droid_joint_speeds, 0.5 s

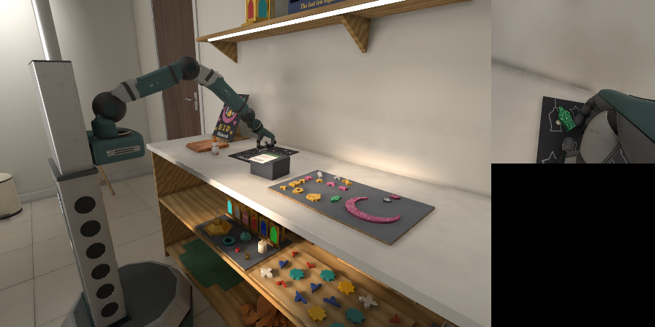R joints 10 60 73 8 23, 778 -101 1, 11 22 -97, 88 -47 0, 14, tips 17 27 107, 17 67 108, 7 44 74. Torso joints 615. Base. Camera -195 -1080 379, 61 72 -32, 76 -65 -2

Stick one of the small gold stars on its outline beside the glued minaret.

[-0.04, -0.03, 0.07, -0.05, 0.00, 0.86, 0.000, 0.000, 0.000, 0.000, 0.000, 0.000, 0.000, 0.000, 0.000, 0.000, 0.000, 0.000, 0.000]
